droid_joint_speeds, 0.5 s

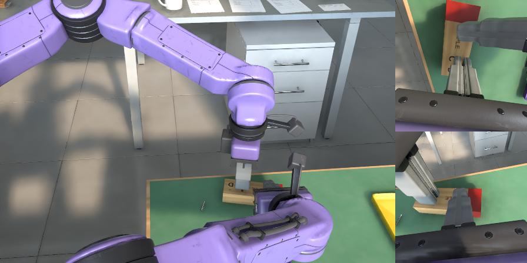R joints 97 -9 31 42 60 -52 88, 642 148 822, 11 89 -44, 99 -12 1, 0. L joints 114 25 52 75 95 84 -7, 593 169 831, 0 0 -100, -36 -93 0, 3. Torso joints 627. Camera 376 -422 1403, 17 79 -59, 98 -20 1

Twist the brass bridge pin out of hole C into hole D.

[0.00, 0.00, 0.00, 0.00, 0.00, 0.00, 0.00, 1.00, 0.02, -0.02, -0.04, 0.00, 0.04, -0.01, 1.19, 1.00, 0.000]
